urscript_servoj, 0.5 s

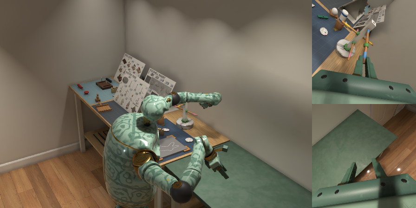R joints 122 64 -83 132 113 -108 104, 486 -254 312, 61 -1 -79, -2 -100 -1, 46. L joints 111 58 -104 62 95 -141 16, 504 673 258, -31 80 -51, 64 57 51, 9. Torso joints 250. Base. Camera 109 -1673 1368, 2 90 -43, 100 -2 0
servoj([2.1227, 1.1134, -1.4564, 2.3087, 1.9636, -1.8811, 1.8100]) # right
rq_move(149) # right
servoj([1.9418, 1.0187, -1.8092, 1.0858, 1.6621, -2.4562, 0.2761]) # left
rq_move(235) # left
set_torso([0.250])
set_base([0.000, 0.000, 0.0000])

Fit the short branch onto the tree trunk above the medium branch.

servoj([2.1232, 1.1129, -1.4566, 2.3093, 1.9638, -1.8819, 1.8113]) # right
servoj([1.9448, 1.0563, -1.8041, 1.1061, 1.6339, -2.4373, 0.2480]) # left
